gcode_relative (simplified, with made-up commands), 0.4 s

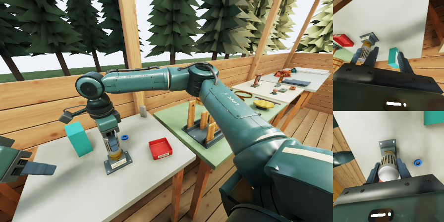R 457 -61 905, -1 0 -100, 100 10 -1, 45. L 402 103 961, 40 -27 -88, 57 82 0, 53. Base. Camera 103 -51 1205, 71 -50 -50, -57 -82 0

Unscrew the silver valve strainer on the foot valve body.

T1 G91 G1 X-0.3 Y0.4 Z0.2 A0.2 B-0.5 C48.0 S34.0
T2 G91 G1 X-0.5 Y0.1 Z0.2
